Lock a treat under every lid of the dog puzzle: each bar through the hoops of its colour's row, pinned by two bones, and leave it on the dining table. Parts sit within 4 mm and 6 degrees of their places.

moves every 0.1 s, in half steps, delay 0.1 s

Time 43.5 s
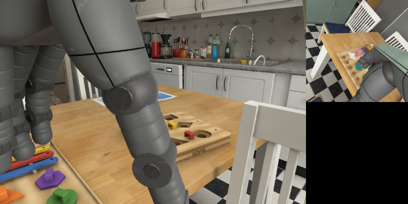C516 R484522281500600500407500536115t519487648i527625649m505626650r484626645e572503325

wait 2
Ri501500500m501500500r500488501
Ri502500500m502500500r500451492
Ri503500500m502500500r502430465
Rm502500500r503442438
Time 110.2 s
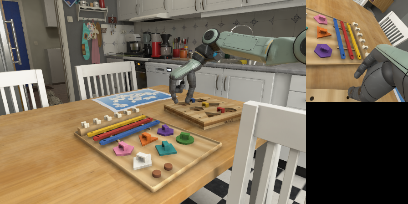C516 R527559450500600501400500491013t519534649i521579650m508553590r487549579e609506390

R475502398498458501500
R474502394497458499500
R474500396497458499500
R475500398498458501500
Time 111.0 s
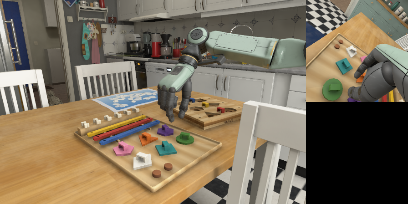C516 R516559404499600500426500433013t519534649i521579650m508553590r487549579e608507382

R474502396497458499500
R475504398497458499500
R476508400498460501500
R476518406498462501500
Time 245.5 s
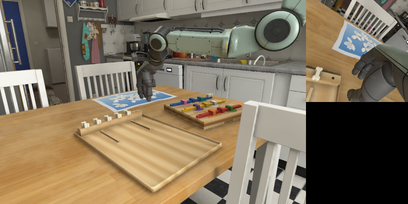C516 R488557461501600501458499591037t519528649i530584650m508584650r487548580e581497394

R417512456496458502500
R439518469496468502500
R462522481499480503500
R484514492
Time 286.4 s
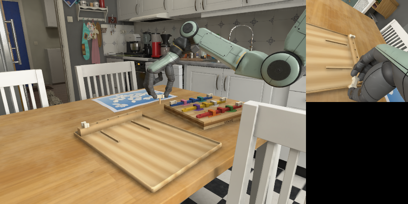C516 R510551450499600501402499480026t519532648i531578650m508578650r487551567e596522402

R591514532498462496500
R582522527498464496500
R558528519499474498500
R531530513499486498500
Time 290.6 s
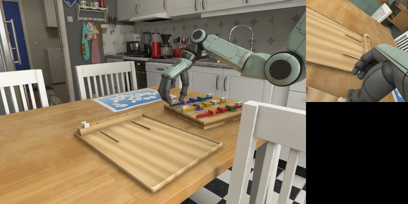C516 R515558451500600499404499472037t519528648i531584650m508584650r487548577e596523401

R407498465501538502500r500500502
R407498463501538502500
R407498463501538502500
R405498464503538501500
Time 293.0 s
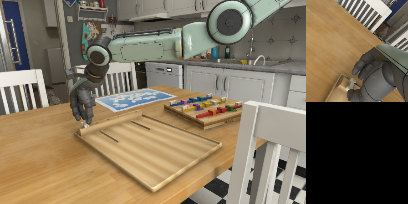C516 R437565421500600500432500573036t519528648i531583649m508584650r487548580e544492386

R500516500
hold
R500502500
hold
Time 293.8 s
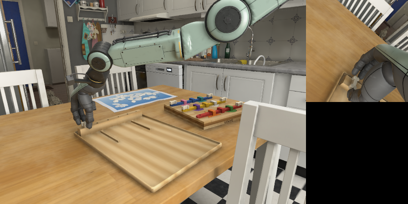C516 R437569421500600500432500573033t519530648i531583649m508582650r487548580e543490386

Rt500504500i500497500m500495500
Rt500499500i500496500m500495500
Ri500501500m500499499
Rt500504499i499500500m500499499r500500499
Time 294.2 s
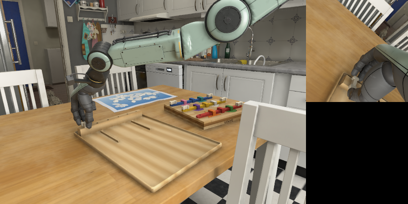C516 R437569421500600500432500573029t519530649i531579650m508577650r487548580e543490386

Rt501510499i499499500m500498499r500500497
R500496500t501512498i499496499m500496499r500500496
R500480500t501509498
R500462500t500509498i500494499m500494498r500500497
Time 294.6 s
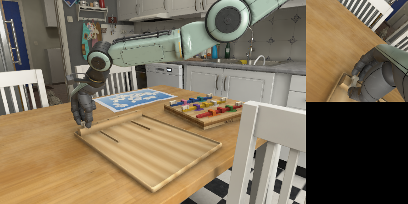C516 R437568421500600500432500573027t520534649i530581650m508578650r487549576e544491386

R507448501499498498500r500500497
R514444503499496498500r500500497
R528456506500490500500t501509498m500497499r500501497
R544472508500484500500
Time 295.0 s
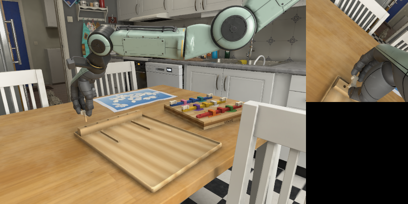C516 R439556421500600500430500571025t519534648i531581650m508575649r487549573e547495386

R551480509500482500500t502509498i498492498r500501497
R558482509499480498500
R570490512499474498500t502509498m500499500r500501497
R582496514499470498500
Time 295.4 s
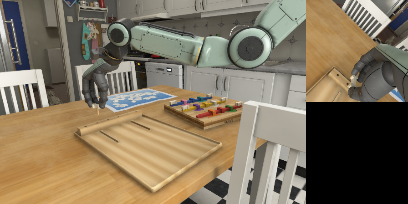C516 R454551423499600500418499558023t519535648i531581650m508573648r487550569e563510387

R593498516499466498500m500498500r500502499
R600500517499464498500
R605502519499462498500
R605504519499462498500
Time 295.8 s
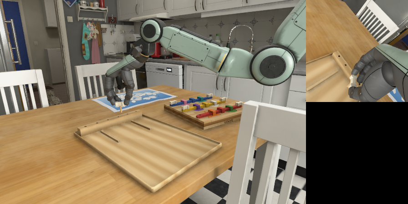C516 R475551427500600501406499534022t519535648i530581650m508571648r487552568e581520389

R605504517499462498500
R606502517499462498500
R607502518497462499500
R605504519497462497500
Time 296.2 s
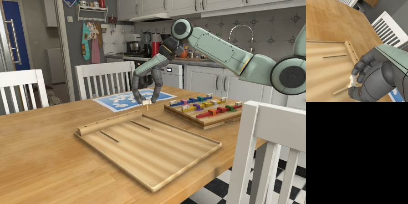C516 R496551430499600501400499509022t519535648i530581650m508571648r487552568e593525389

R605504519498462496500
R605502517499460498500
R605504517499460498500
R605508519498462496500
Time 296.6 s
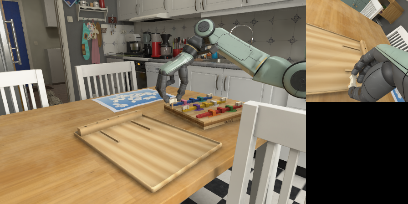C516 R519551434499600501402499479022t519535648i530581650m508571648r487552568e604528389

R601514519498464496500
R591522516498468496500
R566528512498476496500
R539532505499486498500
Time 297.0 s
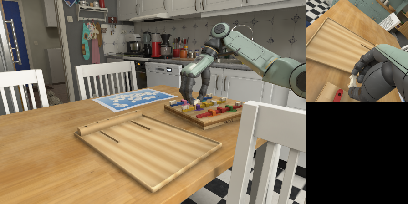C516 R540554437499600500411499455022t519535648i530581650m508571648r487552568e610529390

R519524503499494498500
hold
hold
hold
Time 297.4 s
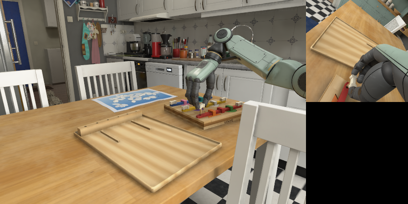C516 R543558438500600500413500451022t519535648i530581650m508571648r487552568e612529389

R501500502496512502500
R500500506493526505500
R503500507492532506500
R503500507492530506500
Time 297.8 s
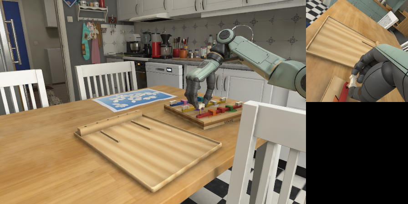C516 R543558439497600497407496462022t519535648i530581650m508571648r487552568e613529388

R502504504495518504500t503508499
R500506500
R500510500
R500514500
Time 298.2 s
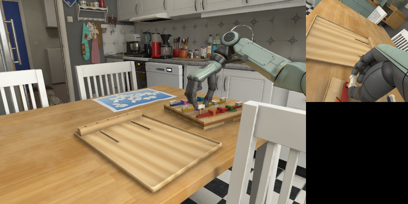C516 R544559439494600494404493473022t519535649i530581650m508571648r487552568e616530385

R500510500
hold
hold
R500506500
R500512500
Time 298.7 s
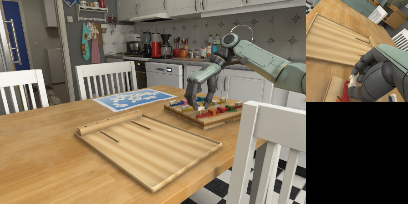C516 R543561439494600494404493473022t520535649i530581650m508571648r487552568e616530384

R500516500
R500518500
R500516500
R500514500
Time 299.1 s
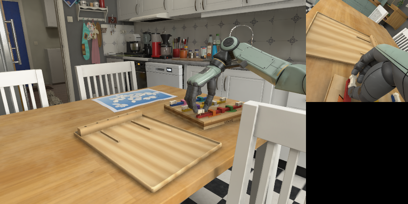C516 R544565439494600494404493473022t520535649i530581650m508571648r487552568e616530384

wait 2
R500504500
hold
R500500500
hold
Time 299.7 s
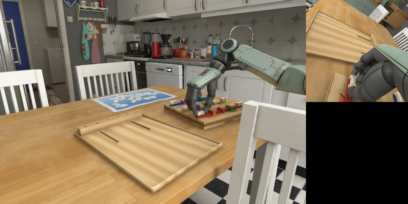C516 R544566439495600494404493473022t520535649i530581650m508571648r487552568e616530384

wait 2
Rt501507498i499493498
Rt500503499i500497499
Rt500499500i500501500
Rm500501500
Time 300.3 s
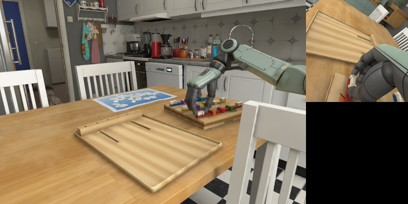C516 R544566439495600494404493473023t520534649i531581650m508571648r487552568e616530384

Rt500499500m500502500
Rt500499500i500501500
Rt500497500i500502500m500503500
Rt500493500i500505500m500507501r500499502
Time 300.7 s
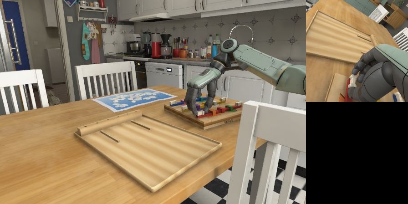C516 R544566439494600494404493473026t519533649i531583650m508573648r487552568e616530384

Ri500504500m500509501r500498506
Rt500494500i500501500m500507501r500499506
R500500500i500498499r500499507
R500488500i500497499m500502500r500499506
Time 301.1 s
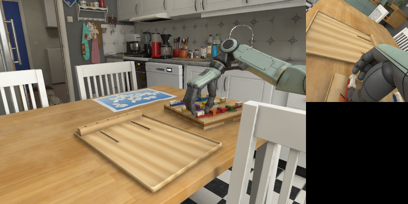C516 R544566439494600494404493473038t519527648i531587650m508582650r487550574e616530384

R500470500t500499500i500497500r500498505
R500454500t500502500
R500444500
R499450498t500502500
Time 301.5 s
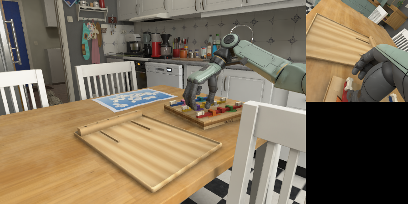C516 R544558439494600494404493473038t519527648i531584650m508584649r487548580e615530386

R500464500
R500480500t500501500
hold
hold
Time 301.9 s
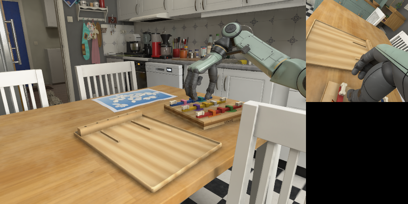C516 R544551439494600494404493473036t520528648i531583650m508584649r487548580e614529387

hold
Rt500497501i500505501m500498499
Rt499486503i497517503m499483488
Rt500472501i496531501m499474469
Rt500466498i492531498m500474450
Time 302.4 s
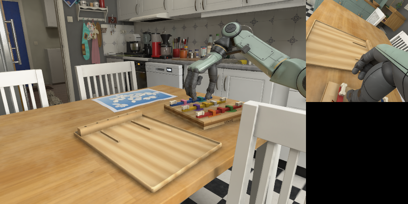C516 R544551439494600494404493473042t519523650i530591652m508578646r487548580e614529387

Rt501473496i493523495m502487458
Ri494511496m500499478
Rm500500491
hold
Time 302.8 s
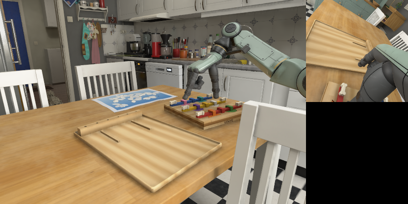C516 R544551439494600494404493473079t520489648i521621650m508553594r487548580e614529387

hold
hold
R500494500
R500482500e500482500
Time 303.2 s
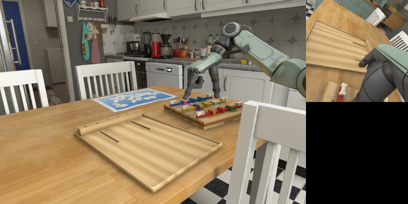C516 R544551439494600494404493473081t520487647i520620650m508552590r487548580e614529387

R500466500e502464499
R500454500e500456500
R500448500e499458503
R500452500e499460503
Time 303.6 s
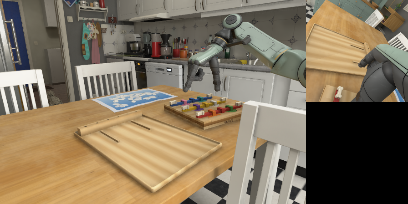C516 R544542439494600494404493473081t520487647i520620650m508552590r487548580e614523388

R500462500e500460500
R500464500e501460497
R500466500e501460497
R500478500e502466495
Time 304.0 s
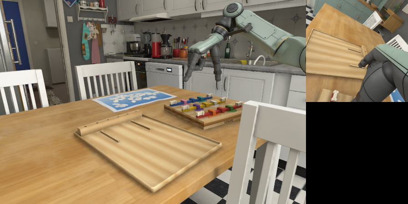C516 R543533439494600494404493473081t520487647i520620650m508552590r487548580e614514388

hold
hold
R500498500
hold
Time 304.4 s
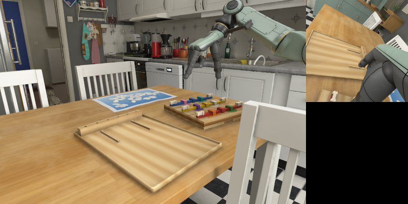C516 R544532439494600494404493473081t520487647i520620650m508552590r487548580e614510387

hold
hold
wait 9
R489510500497512499500t499505502i499500500
R477522501495526498500
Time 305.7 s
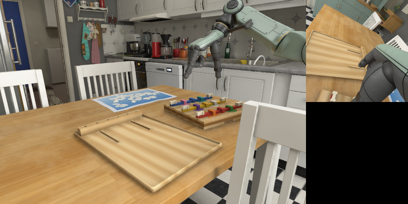C516 R543532440495600493403493477079t520488647i520620650m508552590r487548580e614510387

R465534499494540496500t500504501
R457540500492548497500
R455544501490552498500
R453546502491554499500
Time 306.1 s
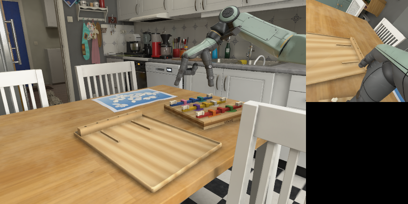C516 R534541440495599488401496511075t519492649i519620650m508552590r487548580e616511382

R453546502492554501500
R455546501492554501500
R455552501492554501500
R454560499491554504500
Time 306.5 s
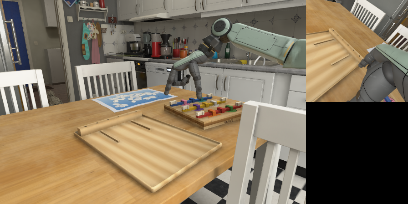C516 R523552440490598484414499550076t519492648i519620650m508552590r487548580e617511378

R461570499493548505500
R468574500495538504500
R480562499497524503500
R492544501
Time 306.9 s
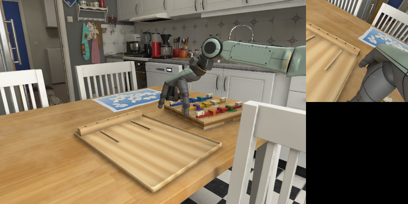C516 R516566440483597483431501573076t520492648i519620650m508552590r487548580e617511377

R500524500501504502500
hold
hold
hold
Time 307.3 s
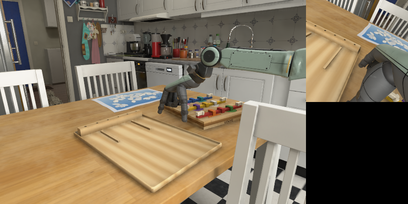C516 R516569440482597483433500574076t520492648i519620650m508552590r487548580e617511376

R497512503
R496524506500498500500
R498526505
R501522502
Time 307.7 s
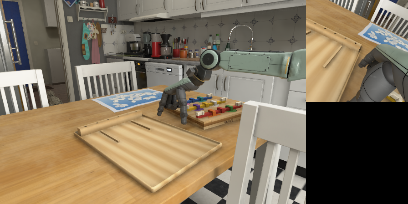C516 R515573441482597483432500573076t520492648i519620650m508552590r487548580e616511377

R500518500
R500516500
hold
R500502500
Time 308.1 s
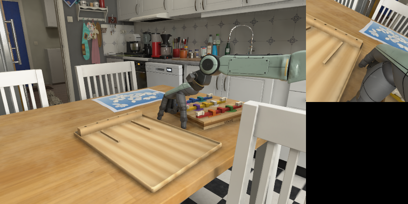C516 R515577441482597483432500573076t520492648i519620650m508552590r487548580e616511377

hold
hold
R495500493
R489500489
R486500486
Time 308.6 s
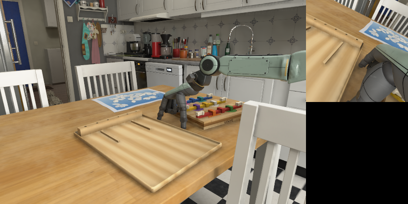C516 R515577440482597483432500573076t520492648i519620650m508552590r487548580e616511377

R483500485
R475500476
R464500465
R457500459500502500500t503500501i502501500
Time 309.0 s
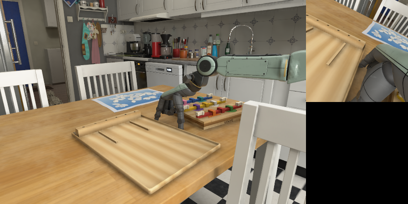C516 R511577437482597483432500573076t518492648i518620650m508552590r487548580e615511377

R453500454
R450500453
R450500453t503500500
R450500453t503500500
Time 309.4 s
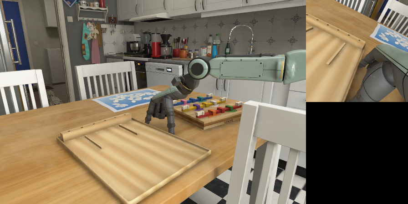C516 R501577427482597483433500574076t518492649i519621650m508552590r487548580e611510378

R450500453500502500500i501500500
R451500455t503500500
R451498455
R451498455t503500501
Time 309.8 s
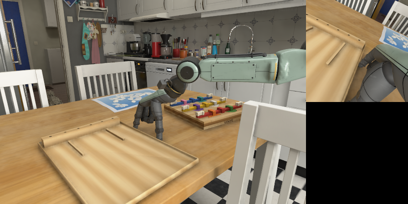C516 R489577416482597484433500575076t519492648i519621650m508552590r487548580e602509378

R451500455i501499500
R449500456
R450500453500502500500
R450500453
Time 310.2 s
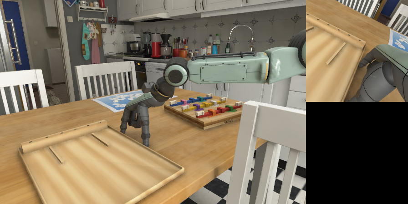C516 R478577406482597484434500575076t520491649i519620649m508552590r487548580e594507377

R449498456
R449500456
R451500455499502503500
R451500455
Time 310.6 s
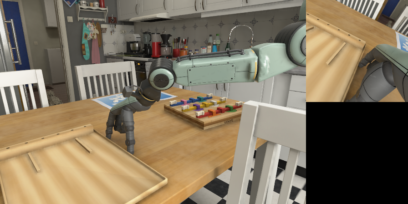C516 R467577396482597484434500576076t520491649i520620649m508552590r487548580e583503375

R451498455
R449498456500500500500t502501500
R450500458
R449498456
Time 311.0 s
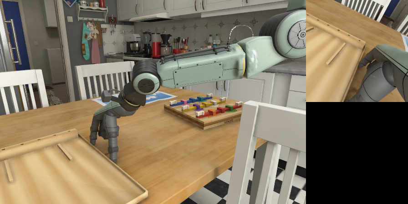C516 R458577387481597484435500576076t520492649i519620649m508552590r487548580e574499373

R452498457500502500500
R456500462
R460500467i501498501
R470500474t501500500i501497501
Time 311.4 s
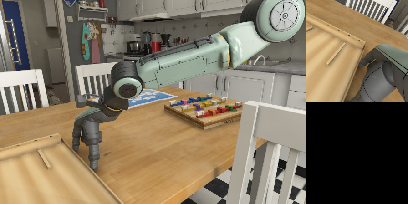C516 R448577378481597484436500577076t520492649i520620649m508552590r487548580e560489369

R480498482i501496501
R491488495i501496501
R503476501i501496501
R506464504i501497501
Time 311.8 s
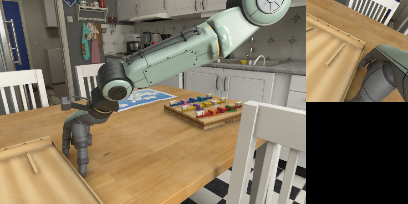C516 R443575374481597484436500577074t520492648i520616650m508552590r487548580e555485367

R506458504t499500500i500502500
R501462502i499505499
R501474502
R500486500
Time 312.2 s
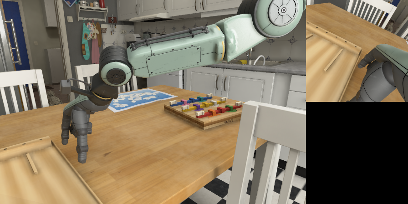C516 R444568375481597484436500577075t520492648i520618651m508552590r487548580e560489367

hold
Ri500501500
hold
R500496500t500503500i500498500
R500480500t500506500i500494500
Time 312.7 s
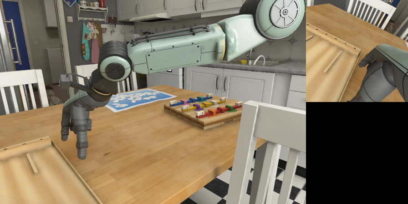C516 R444566375481597484436500577076t520492648i520621650m508552590r487548580e560489367

R501460502t500509500i500492500
R508438508t500510500i500493499
R519424514t500510500i500493499
R532424526t500506500i500491500
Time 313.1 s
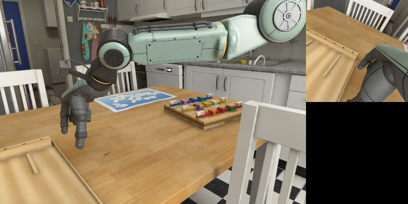C516 R444557375481597484436500577061t520501649i520611650m508552590r487548580e563492368

R543432536t500505500i500495500
R548442538t500505500i500495500
R548452538t500503500i500498500m500500499
R538464530t500506500i500493500m500500497r500500498
